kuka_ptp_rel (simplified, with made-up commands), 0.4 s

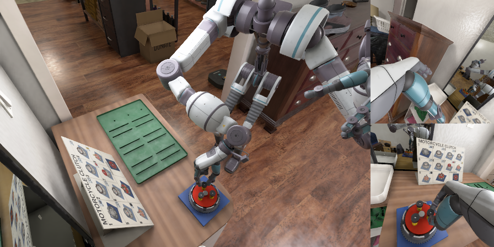R joints 93 5 -90 89 26 -101 136, 740 188 92, 27 20 -94, 66 -75 3, 6, tips 18 40 152, 24 76 155, 9 56 79. L joints 47 56 24 138 52 -91 94, 597 406 558, 67 -50 -54, -64 -76 -9, 119, tips 21 14 152, 30 -130 154, 6 -130 154. Torso joints 450. Base. Camera 1135 363 899, -54 -41 -73, -64 76 5

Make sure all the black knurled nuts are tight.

R: PTP_REL {A1 -1.23, A2 -4.45, A3 2.09, A4 -5.73, A5 0.98, A6 -7.98, A7 8.10}
R: GRIP(0.0)
R: SET_thumb({thumb_x 1.1, thumb_y 0.9, thumb_z -0.1})
L: PTP_REL {A1 0.18, A2 0.10, A3 -0.13, A4 0.00, A5 0.02, A6 -0.03, A7 0.10}
